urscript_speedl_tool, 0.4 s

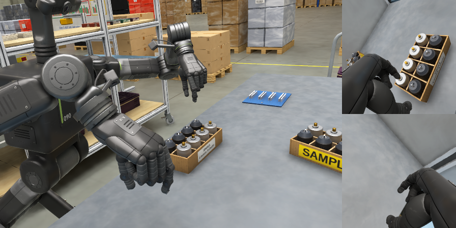R -67 295 431, 0 100 0, 95 0 -30, 32, tips 15 14 124, 15 79 125, 7 43 74, -10 40 66, -21 39 59. L 39 301 929, 0 100 0, -33 0 94, 32, tips 15 -14 124, 15 -79 125, 6 -44 74, -10 -39 64, -21 -39 59. Base. Camera 456, -3 36 93, 100 9 0

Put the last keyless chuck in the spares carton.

speedl(in_tool([0.002, -0.001, -0.001, 0.00, 0.00, 0.00]), a=5) # right
rq_move(170) # right
set_thumb([0.000, 0.000, 0.000]) # right
set_index([0.000, 0.000, 0.000]) # right
set_middle([0.000, 0.000, 0.000]) # right
set_ring([0.000, 0.000, 0.000]) # right
set_little([0.000, 0.000, 0.000]) # right
speedl(in_tool([-0.002, 0.201, -0.062, 0.00, 0.00, 0.00]), a=5) # left
rq_move(169) # left
set_thumb([0.000, 0.000, 0.000]) # left
set_index([0.000, 0.000, 0.000]) # left
set_middle([0.000, 0.000, 0.000]) # left
set_ring([0.000, -0.003, 0.003]) # left
set_little([-0.001, 0.001, 0.002]) # left
set_base([0.000, 0.000, 0.000])
